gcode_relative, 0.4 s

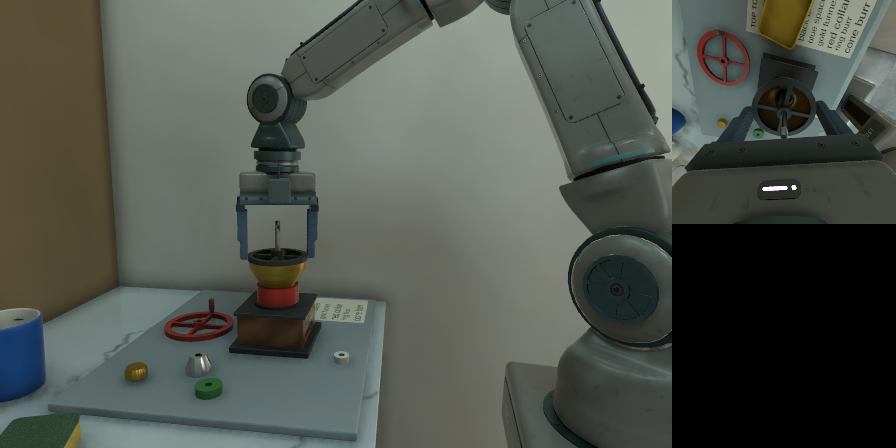R 510 -136 158, 1 0 -100, -91 -41 -1, 91. Camera 257 504 316, 24 -96 -17, -97 -25 1

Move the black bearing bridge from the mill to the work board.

G91 G1 X0.0 Y0.0 Z27.0 A0.0 B0.0 C0.0 S81.0
